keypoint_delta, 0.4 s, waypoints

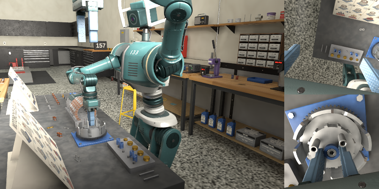R -246 393 1040, 0 100 -1, -47 1 88, 27. L -150 -6 631, 0 100 0, -47 0 88, 110. Base. Camera 1355, 0 23 97, 100 -1 0

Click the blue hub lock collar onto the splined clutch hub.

R500507500487500524512500476 B500500500
